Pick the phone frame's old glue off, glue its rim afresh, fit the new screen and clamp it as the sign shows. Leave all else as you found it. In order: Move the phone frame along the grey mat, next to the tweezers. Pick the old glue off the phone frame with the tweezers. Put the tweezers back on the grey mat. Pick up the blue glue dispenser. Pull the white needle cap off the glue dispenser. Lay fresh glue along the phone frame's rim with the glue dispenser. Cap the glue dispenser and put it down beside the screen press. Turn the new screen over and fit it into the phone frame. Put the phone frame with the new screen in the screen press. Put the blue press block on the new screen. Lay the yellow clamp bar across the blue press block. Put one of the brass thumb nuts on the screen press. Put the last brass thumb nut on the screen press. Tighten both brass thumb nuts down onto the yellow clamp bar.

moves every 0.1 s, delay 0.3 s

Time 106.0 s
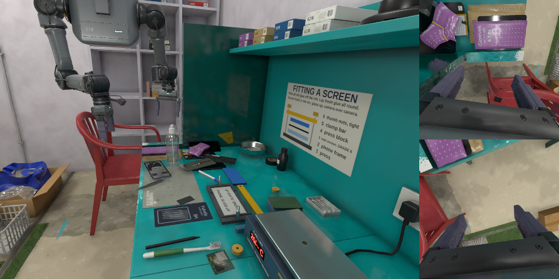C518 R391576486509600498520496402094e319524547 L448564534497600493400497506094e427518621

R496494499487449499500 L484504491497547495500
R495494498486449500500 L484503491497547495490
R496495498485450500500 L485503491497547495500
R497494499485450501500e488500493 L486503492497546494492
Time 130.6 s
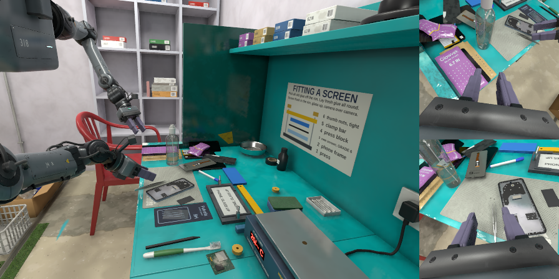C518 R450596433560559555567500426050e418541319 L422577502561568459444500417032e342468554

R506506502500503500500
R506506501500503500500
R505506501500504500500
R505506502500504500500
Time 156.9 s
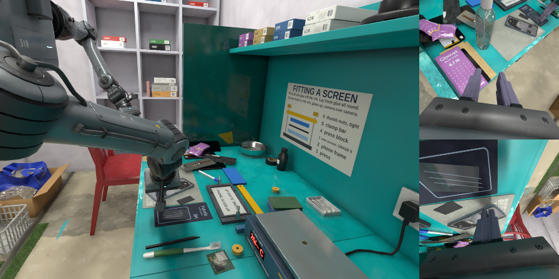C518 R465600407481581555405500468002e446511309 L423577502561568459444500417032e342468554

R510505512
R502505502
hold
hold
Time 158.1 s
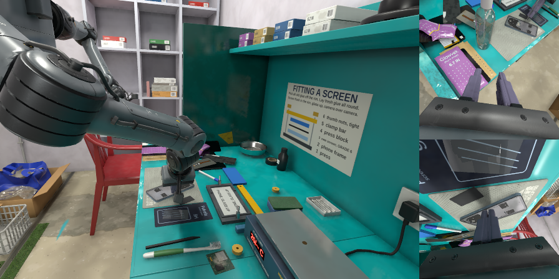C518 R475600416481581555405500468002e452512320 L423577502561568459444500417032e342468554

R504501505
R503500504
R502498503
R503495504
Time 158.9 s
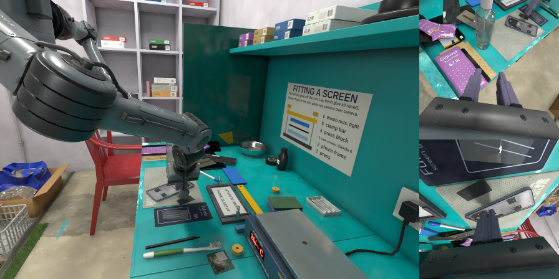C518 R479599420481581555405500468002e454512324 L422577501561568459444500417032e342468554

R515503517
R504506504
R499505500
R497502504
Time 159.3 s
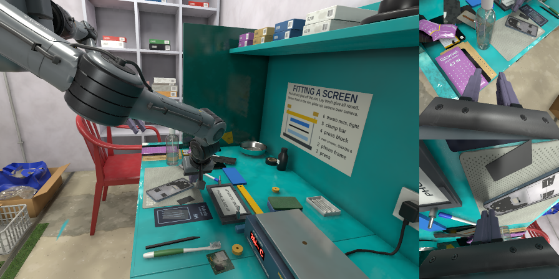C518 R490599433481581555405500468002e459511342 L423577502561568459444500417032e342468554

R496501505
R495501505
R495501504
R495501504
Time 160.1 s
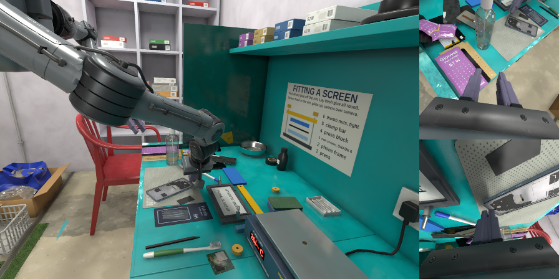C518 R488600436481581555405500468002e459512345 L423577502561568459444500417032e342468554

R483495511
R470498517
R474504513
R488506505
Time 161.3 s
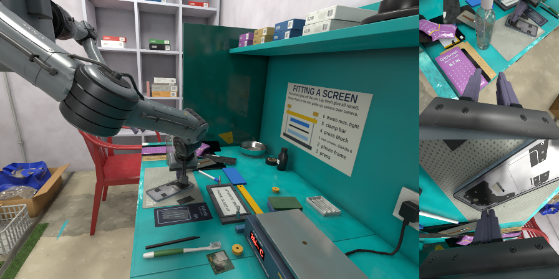C518 R475600441481581555405500468002e456515342 L423577502561568459444500417032e342468554

hold
R499501499
R499501499
hold
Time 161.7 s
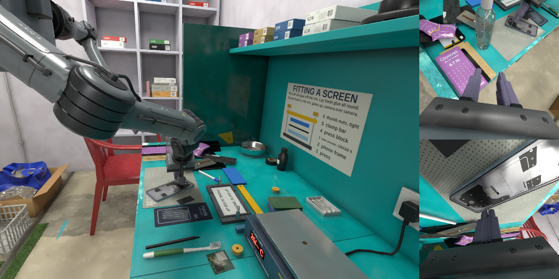C518 R474600440481581556405500468002e455516340 L423577502561568459444500417032e342468554

R499499499
R500488497e505491493
R500476494501499498500e506488485
R496473492505493489500
R488478490510486479500
R478488489513481468500
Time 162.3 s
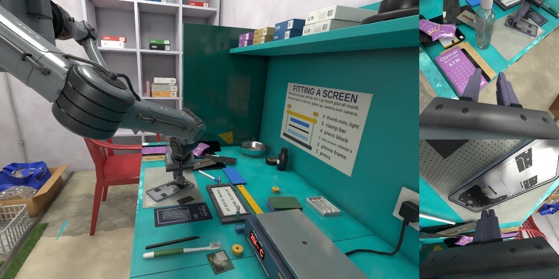C518 R473599439481581555405500468002e456515338 L422577502561568459444500417032e342468554

R473497489514478461500
R473501490511478458500
R475501490508480457500e478507469
R477501491506482457500e479509476
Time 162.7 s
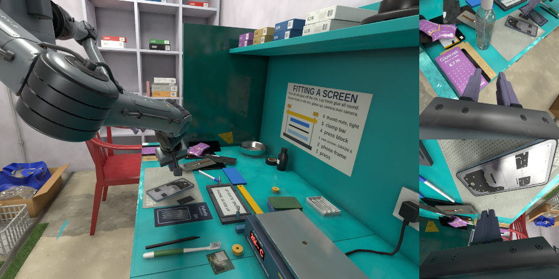C518 R468589435495578563418532453002e453512322 L423577502561568459444500417032e342468554

R480501492503484458500e479512484
R482501492497485458500e482514493
R482502492491486459500e489514502
R483503493485486460500e495514510
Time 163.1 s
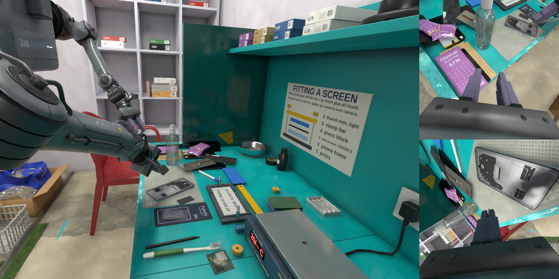C518 R457590431520565573472575441002e443515309 L423577502561568459444500417032e342468554

R487503494479487462500e497516517
R489503496475487464500e497519523
R489503497473487467500e496521527
R491503497473488470500e495521531
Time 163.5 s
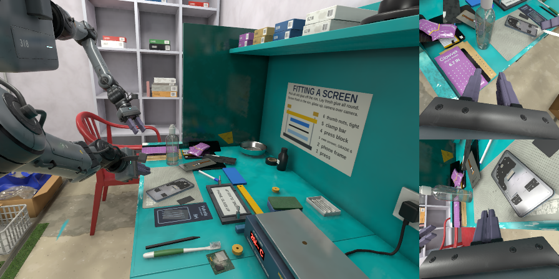C518 R448591427541557571532564431002e438521309 L422577502561568459444500417032e342468554

R495502498482492480500
R499501500492497492500
hold
R501499501
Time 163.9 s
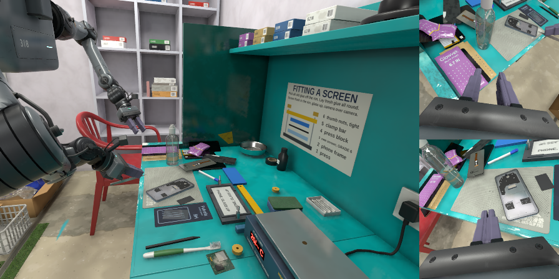C518 R443592425557559557566510425002e437529320 L422577502561568459444500417032e342468554

R500499501
R501500502
R513505511501501499500
R527512524501503499500
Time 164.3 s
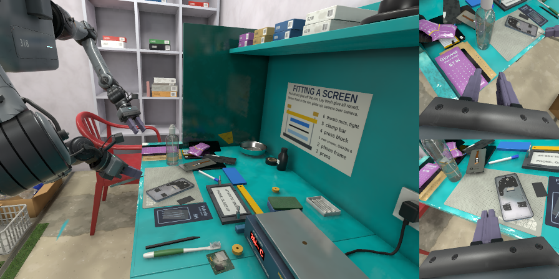C518 R443593425559559554568500427002e436531322 L423577501561568459444500417032e342468554

R533516532500504500500
R531517531500504500500
R521518519500503500500
R508518507
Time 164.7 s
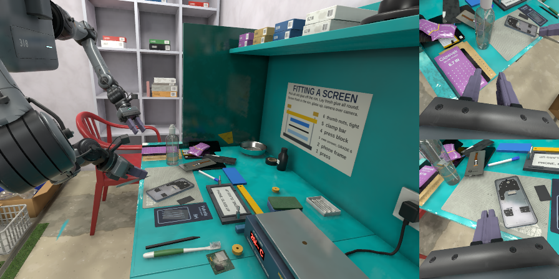C518 R449595430561558554566500425002e437532326 L422577501561568459444500417032e342468554

R501513500
hold
hold
R500500500500500500522
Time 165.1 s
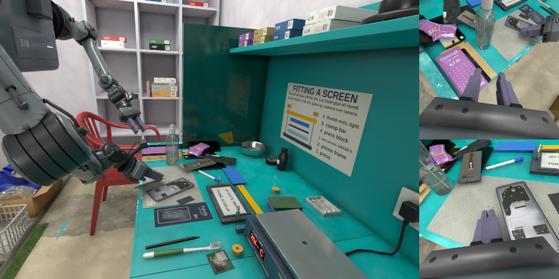C518 R459603439563558551563499422002e437534334 L423577502561568459444500417032e342468554

hold
hold
hold
hold
hold
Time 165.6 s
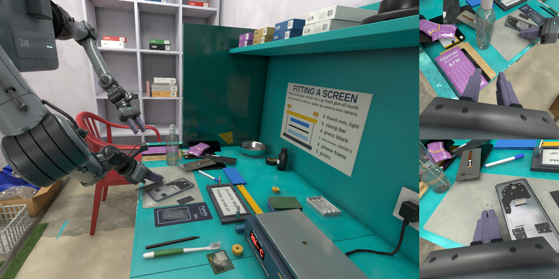C518 R459604439563558551563500422002e437535334 L423577502561568459444500417032e342468554

hold
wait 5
R503487496500500501500
R509476490500501501500
R522479477500504501500
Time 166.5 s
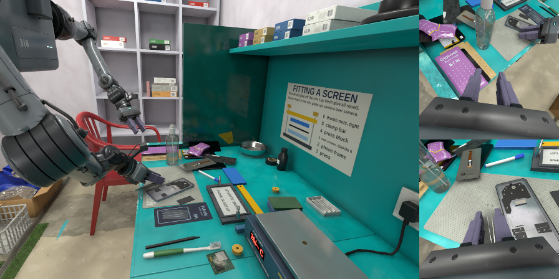C518 R459604439563558551563500422024e437535334 L423577502561568459444500417032e342468554

R532488465499507502500
R537493460499508502500
R538495459499508501500e504480469
R538496459499508501500e503480471
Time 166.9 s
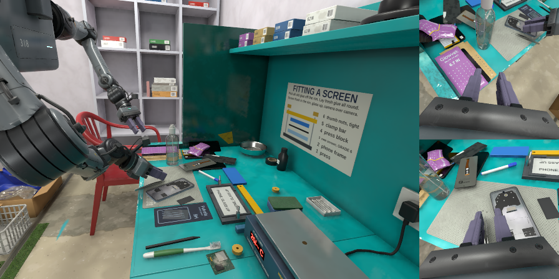C518 R463597434564559549561501421024e439531328 L423577502561568459444500417032e342468554

R538496459499508501500
R537495458499508501500
R537495458500508502500
R538496459500508502500
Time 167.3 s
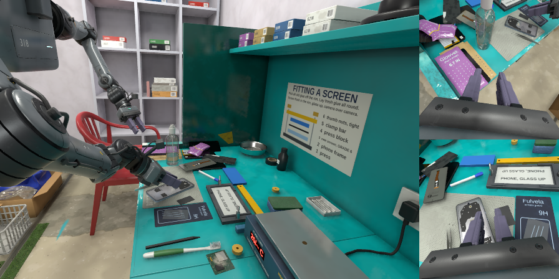C518 R479595415568561540550501414024e441522314 L423577502561568459444500417032e342468554

R537496459499508501500
R537495459499508500500
R537495459499508500500
R537495459499508501500
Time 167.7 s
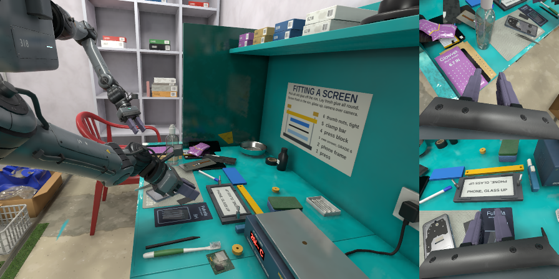C518 R495593396571563531540501408024e439514303 L423577502561568459444500417032e342468554

R535496462500508501500
R522498476
hold
R499500500
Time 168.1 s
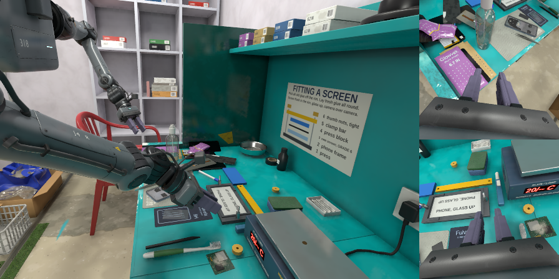C518 R511590378574564522528500404024e438508296 L422577502561568459444500417032e342468554

hold
hold
hold
R514519510500506500500e511514522
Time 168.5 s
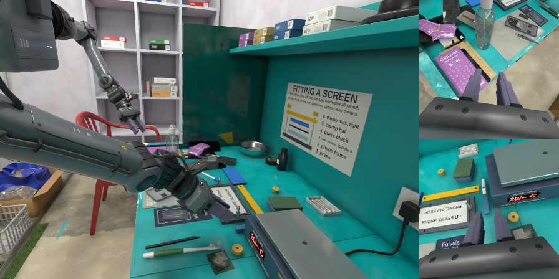C518 R516590371574564519524501403024e437507294 L422577502561568459444500417032e342468554

R525537517499510500500
R519534517500507500500
R506524508500503500500
R499515501
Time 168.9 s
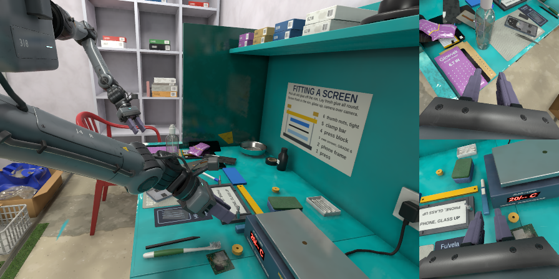C518 R519593372575564516521500402024e439509298 L422577501561568459444500417032e342468554

R498508503
R503502507
R507501507
R510501505
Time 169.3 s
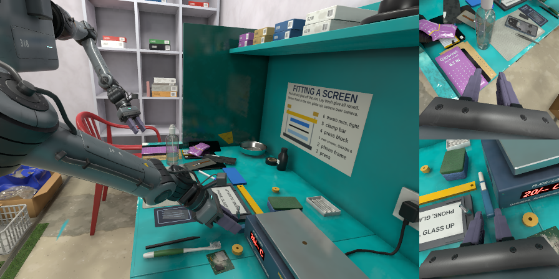C518 R523604377576564511514500401024e442517309 L422577501561568459444500417032e342468554

R513500503
R515500503
R516500503
R515500502
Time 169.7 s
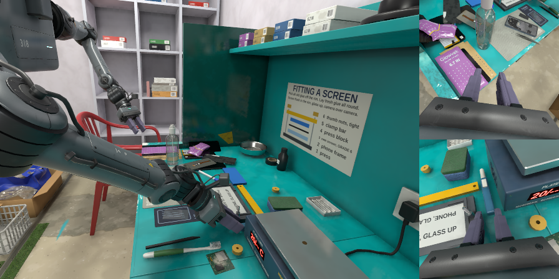C518 R526605379576564511514500401024e443518312 L423577502561568459444500417032e342468554

R514500502
R509500501
hold
hold
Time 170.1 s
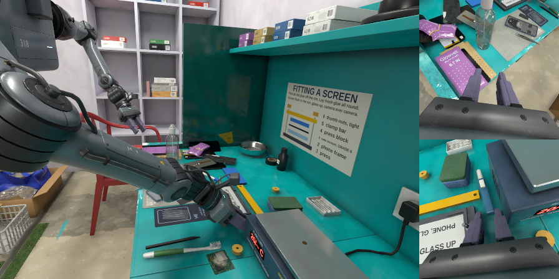C518 R533605380576564511514500401024e445518316 L423577502561568459444500417032e342468554

hold
R499486500
R496473499
R487471494500498500500
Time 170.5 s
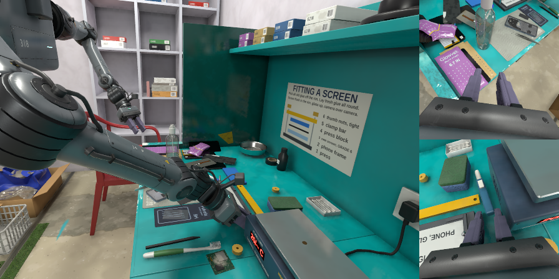C518 R535605381576564511514500401024e446518317 L422577502561568459444500417032e342468554

R474476490500496500500
R463481487500495500500
R460485486500494500500
R474492491
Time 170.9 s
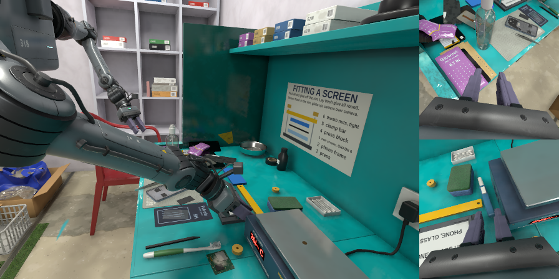C518 R533596380576564512515500401024e445514310 L423577502561568459444500417032e342468554

hold
hold
R501500501
R502503500
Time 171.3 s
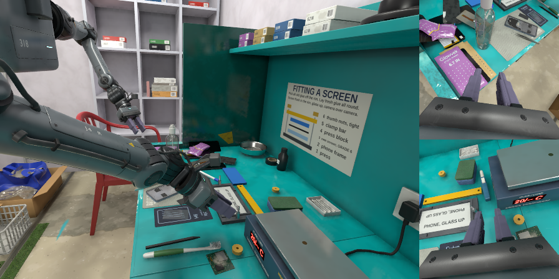C518 R518590375575564517522500403024e439508297 L422577501561568459444500417032e342468554

R511520503500504500500
R519536507500508500500
R514534509500507500500
R505524505
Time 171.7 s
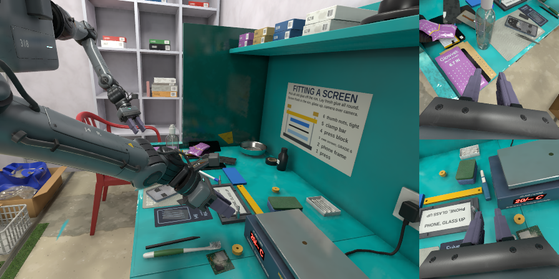C518 R518590375575564517522500403024e439508298 L422577501561568459444500417032e342468554

R500514502
R500506503
R505502505
R510501505
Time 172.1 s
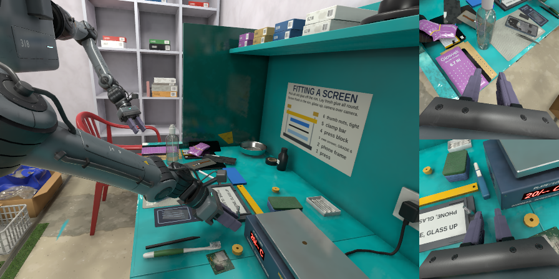C518 R524603378576564511514500401024e442517309 L423576502561568459444500417032e342468554

R514500504
R514499504
R515499503
R514500503
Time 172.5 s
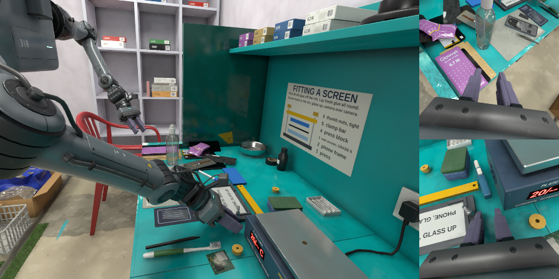C518 R526605379576564511514500401024e443518312 L422577502561568459444500417032e342468554

R514500504
R514500504
R514500504
R514499504
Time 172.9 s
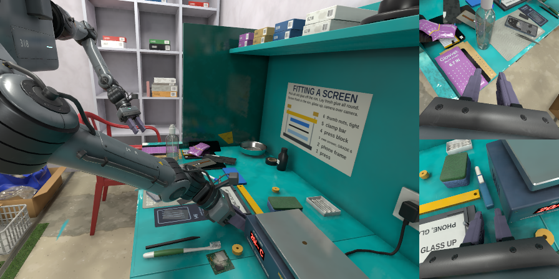C518 R532605381576564511514500401023e445519315 L423577502561568459444500417032e342468554

R515499505
R515500505
R514501503
R513500503
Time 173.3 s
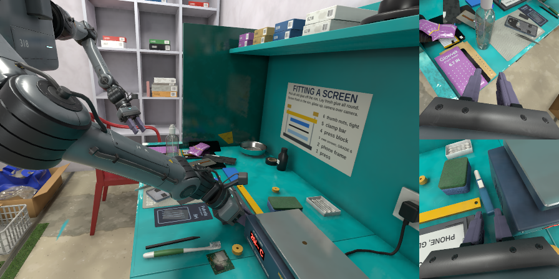C518 R538605382576565510514500401024e447519320 L422577501561568459444500417032e342468554

R517501503
R521500505
R515501503
R503499502500500500500 L503499501
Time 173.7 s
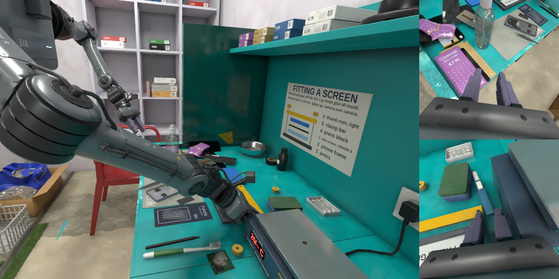C518 R543605383576565510513499401024e449519324 L422577501560568459444500417032e342468554

R502499502
hold
hold
hold
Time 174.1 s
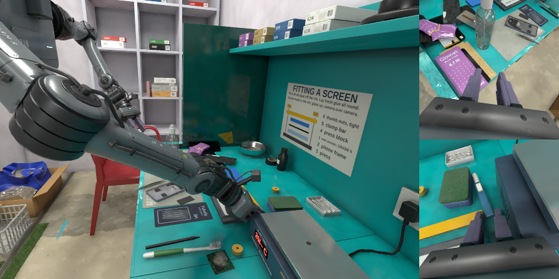C518 R547605384576564509513499401024e450519327 L422577502561568459444500417032e342468554

R490492499
R480484497
R477481494500499502500
R480483496498499505500
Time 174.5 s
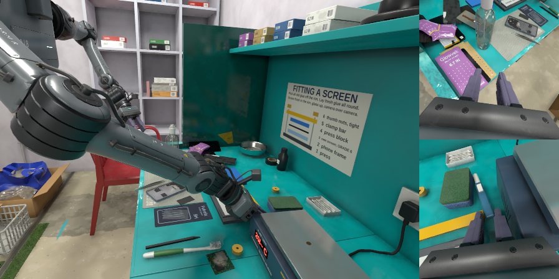C518 R547604384576564509513499401024e450519327 L423577502561568459444500417032e342468554

R485487498494497512500
R489491499490495520500
R491491497489494524500
R490491497489493526500
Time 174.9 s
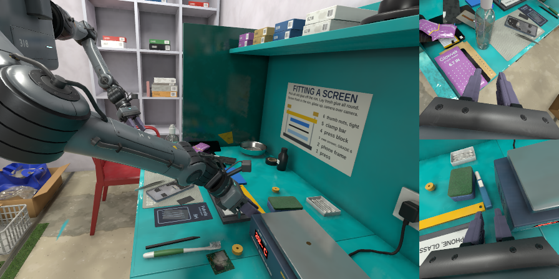C518 R538597383574567509514498401024e448516316 L422577501561568459444500417032e342468554

R488492496490493526500
R488492497491494525500
R492494499495496516500
hold
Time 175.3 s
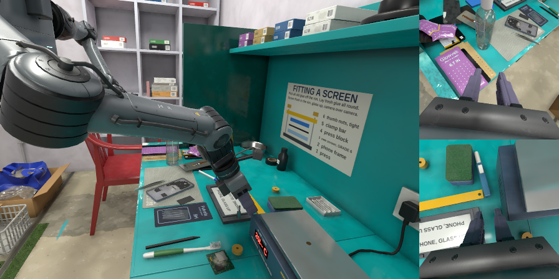C518 R533593382547588503525490404024e453512322 L423577502561568459444500417032e342468554

R497501499499500502500
hold
hold
R501500500
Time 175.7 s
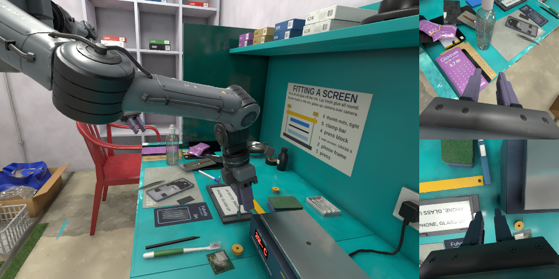C518 R530591381526597499533490406024e459507332 L423576502561568459444500417032e342468554

B509500500
B524500499
B539500499
B548500500
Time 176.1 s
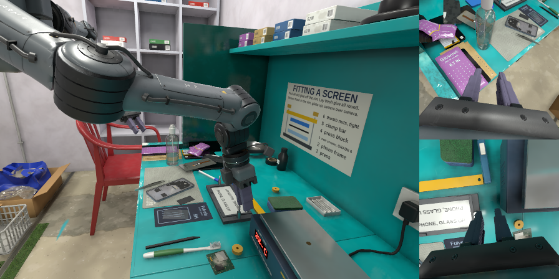C518 R529591381525597498533490406024e459507333 L423577502561568459444500417032e342468554

B549500500
B542500500
B528501500
B511501500
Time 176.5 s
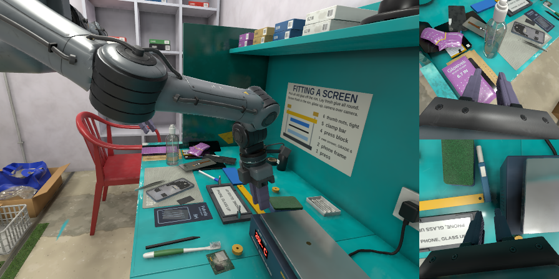C518 R544591384525597498533490406024e474507336 L437576505561568459444500417032e357468557

hold
hold
hold
hold
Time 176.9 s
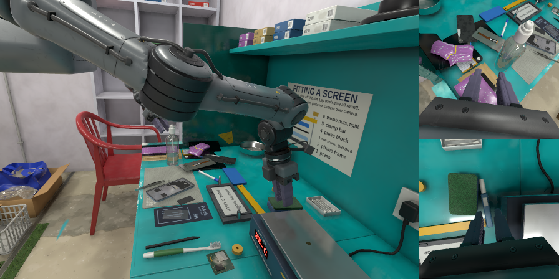C518 R558590387525597498533490406024e487507339 L451576508561568459444500417032e370468560

hold
hold
R499510500500501502500
R500519500499501503500
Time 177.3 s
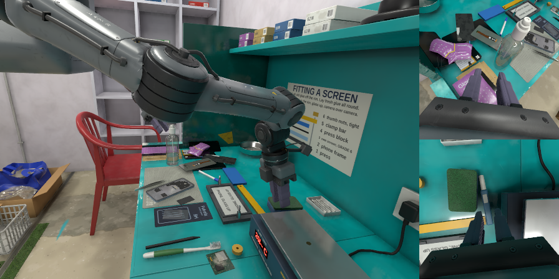C518 R556591387525597498533490406024e486507339 L450576508561568459444500417032e369468560

R500522501
R499520501500500501500
R499518500500500501500
R500515499
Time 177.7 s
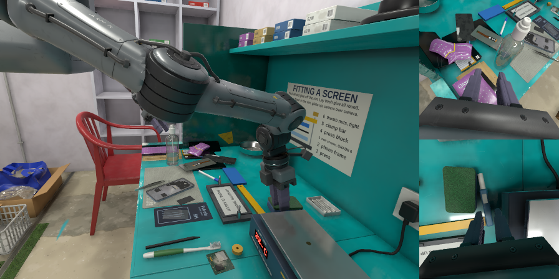C518 R556595387522597498532490406024e486508342 L450577507561568459444500417032e369468560

R500509501
R500503500
hold
hold
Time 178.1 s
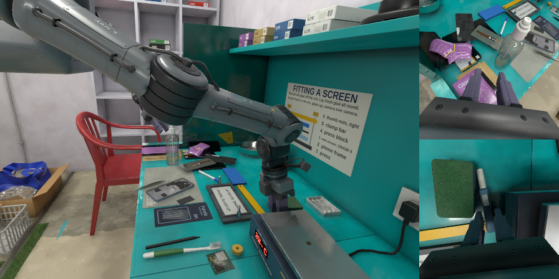C518 R556603387521598497532491406024e486510346 L450577508561568459444500417032e369468560

R500500500
R500502500
R500504500
R500504500
